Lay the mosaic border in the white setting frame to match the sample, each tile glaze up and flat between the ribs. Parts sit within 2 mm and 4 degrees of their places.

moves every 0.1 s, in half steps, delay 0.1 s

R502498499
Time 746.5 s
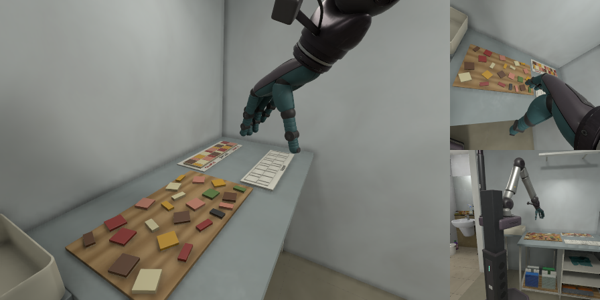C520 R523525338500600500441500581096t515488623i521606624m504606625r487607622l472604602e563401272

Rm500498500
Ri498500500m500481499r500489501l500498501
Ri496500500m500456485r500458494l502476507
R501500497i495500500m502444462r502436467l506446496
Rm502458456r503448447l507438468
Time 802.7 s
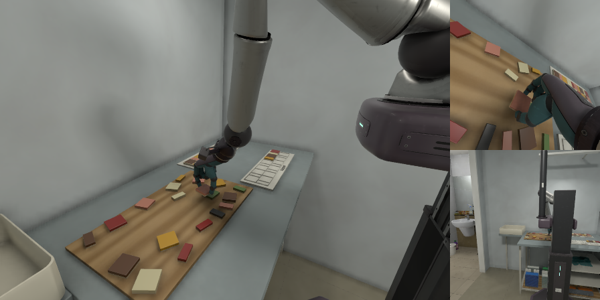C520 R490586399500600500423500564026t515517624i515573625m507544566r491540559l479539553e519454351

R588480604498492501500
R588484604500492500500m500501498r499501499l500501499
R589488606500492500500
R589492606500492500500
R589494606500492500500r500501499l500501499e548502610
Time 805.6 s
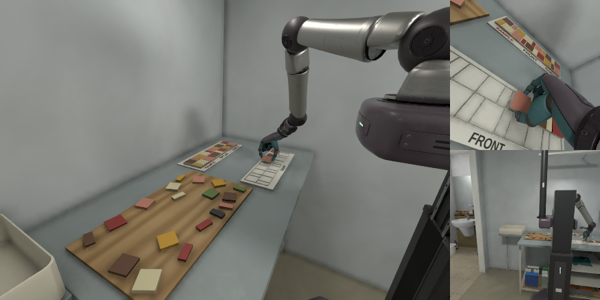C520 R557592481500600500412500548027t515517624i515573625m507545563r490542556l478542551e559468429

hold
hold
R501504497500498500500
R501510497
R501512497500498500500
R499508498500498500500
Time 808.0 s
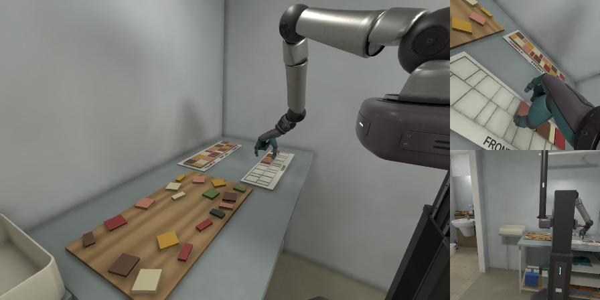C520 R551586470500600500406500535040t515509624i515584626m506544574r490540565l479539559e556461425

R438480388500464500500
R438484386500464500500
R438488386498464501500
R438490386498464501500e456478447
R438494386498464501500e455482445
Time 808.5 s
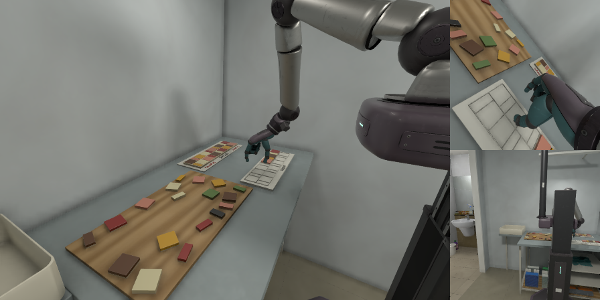C520 R536582445500600500400500508039t515510624i515584626m506544574r490540566l479539560e546452414

R438494386500466500500e456484443
R438496386500466500500
R438498386500466500500
R438500388500464500500
R438502388500464500500
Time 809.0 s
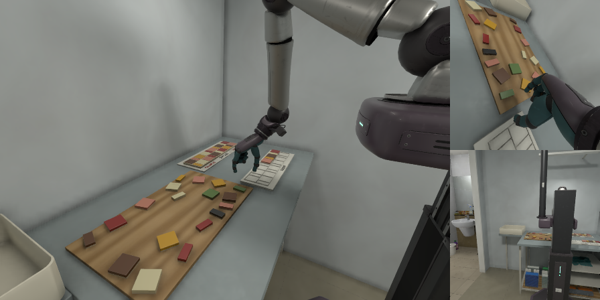C520 R522581419500600500402500481039t515510624i515584626m506544574r490540566l479539560e537448401

R438504388498464501500
R438506388498466501500
R438506388498466501500
R438508388500466500500e467504431
R438510388501464502500
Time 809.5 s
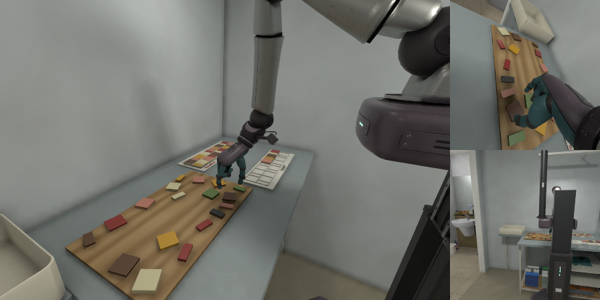C520 R508583394500600500411500455039t515510624i515584626m506544574r490540566l479539560e530447388

R441516389500464500500
R445518394500466500500
R451522407500472500500
R458522421499476503500
R469524443499482503500
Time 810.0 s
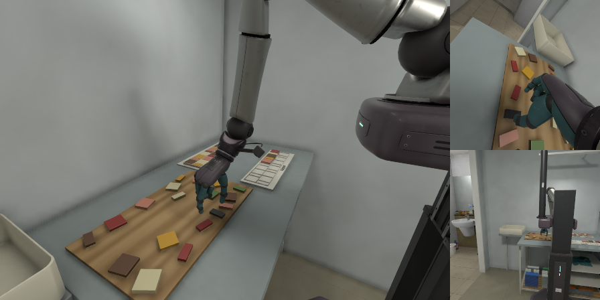C520 R495587371500600500425501434039t515510624i515584626m506544574r490540566l479539560e523449374

R481524462500488500500
R492520482500494500500
R498516492
hold
hold
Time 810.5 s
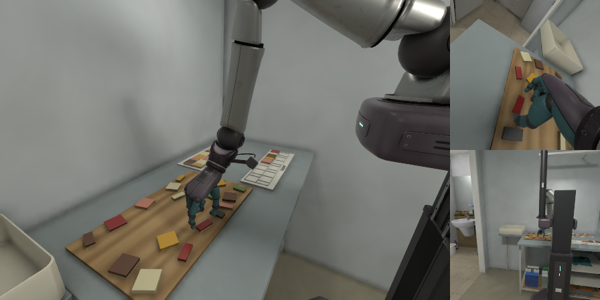C520 R491592364500600500430500429039t515510624i515584626m506544574r490540566l479539560e520454370

R503500501
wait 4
R503498503
R505498503
hold
hold
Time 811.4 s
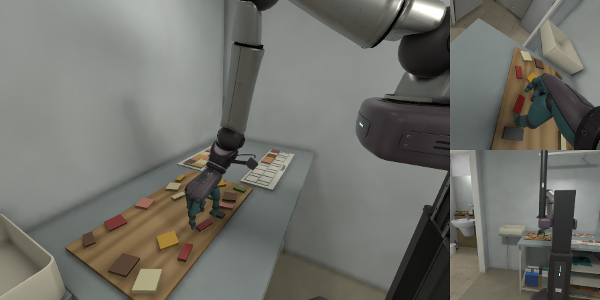C520 R491592364500600500430500429039t515510624i515584626m506544574r490540566l479539560e520455370

hold
R503512501t500505501i500496500
R501526502
R501526502t500504500i500495500
Rt500503500i500495500
R503502501t500503500i500495500
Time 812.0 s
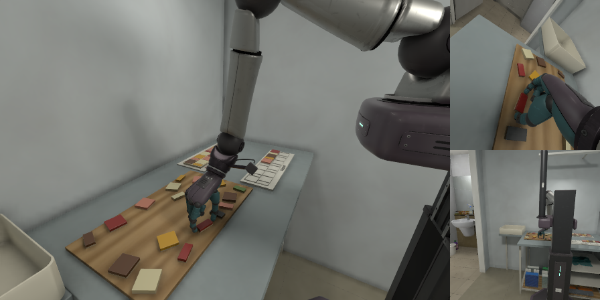C520 R491596364500600500430500429032t515514625i515579626m506544574r490540566l479539560e519458371

Rt500503500i500494500
Rt500504500i500494500
Rt500500499i500499500
Rt501505499i501495499m500500499l500500499
Rt501509498i501491498m500500497r500500497l501501498
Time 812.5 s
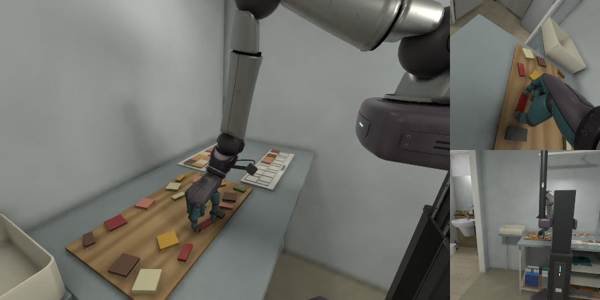C520 R491596364500600500430500429029t515516624i515575626m507544574r490540566l479539560e519459371

Rt501512499i501488498l501500497
R503496501m500500497r500500497l501501497
R503486503t500513498i501488498m500500497r500500497
R507470508500502500500m500500497r500500497l500500498
R520456529500512500500m500500497r500500497l500500498
